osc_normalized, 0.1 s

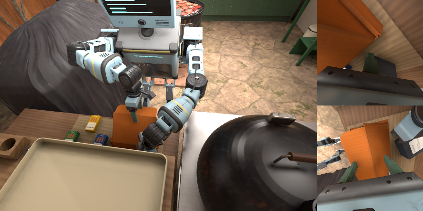R 529 14 1041, 13 1 -99, 99 0 13, 78. L 670 56 922, -1 -34 -94, 87 47 -17, 0. Base. Camera 942 213 1642, -61 -14 -78, -16 99 -5

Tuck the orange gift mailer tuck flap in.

[0.000, 0.000, 0.000, 0.000, 0.000, 0.000, -0.41, -0.001, -0.012, -0.019, -0.005, 0.008, -0.007, 1.00, 0.000, 0.000, 0.000]
